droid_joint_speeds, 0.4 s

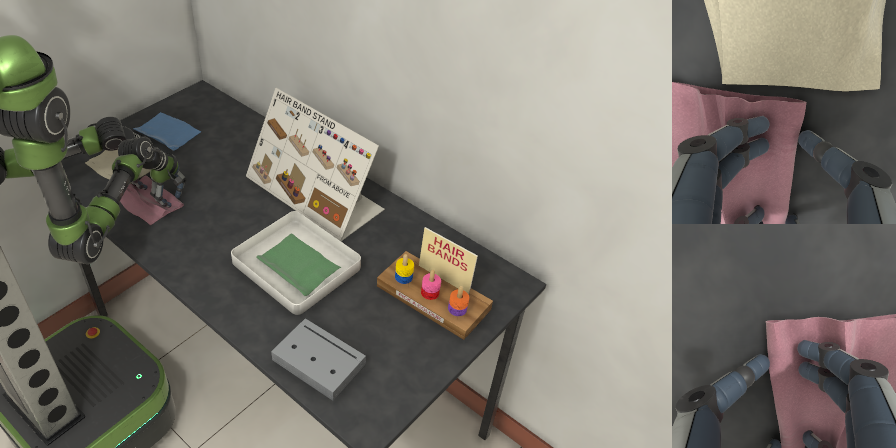R joints -29 -6 106 -21 -63 -148, 457 -59 799, 3 0 -100, -100 1 -3, 27, tips 0 -23 145, 12 21 147, -12 21 147. L joints -28 -7 106 -20 -62 -149, 458 63 799, 3 0 -100, 100 -1 3, 27, tips 0 23 146, 12 -22 146, -12 -21 147. Torso joints 635. Base. Camera -395 -1522 2214, 53 49 -69, 67 -74 0

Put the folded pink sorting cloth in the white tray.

[0.09, 0.17, -0.13, 0.22, -0.27, -0.17, 0.76, 0.000, 0.000, 0.000, 0.000, 0.000, 0.000, 0.000, 0.003, 0.000, 0.09, 0.18, -0.13, 0.21, -0.28, -0.16, 0.77, 0.000, 0.000, 0.000, 0.000, 0.001, 0.003, 0.000, 0.003, 0.000, 0.000, 0.000, 0.000, 0.000]
